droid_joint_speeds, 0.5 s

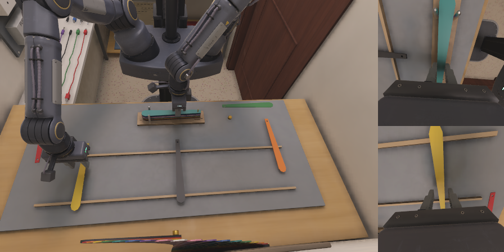R joints 8 50 -8 70 -16 56 -4, 578 -328 874, 0 0 -100, 0 -100 0, 35. L joints -22 45 11 109 -38 44 -27, 384 7 888, 0 0 -100, -100 0 0, 19. Torso joints 530. Base. Camera 857 -36 1552, -52 10 -85, 8 99 7

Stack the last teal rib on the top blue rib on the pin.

[0.00, 0.00, 0.00, 0.00, 0.00, 0.00, 0.00, 0.68, 0.00, 0.02, -0.01, 0.00, -0.01, -0.01, 0.01, 0.68, 0.000, 0.000, 0.000, 0.000]
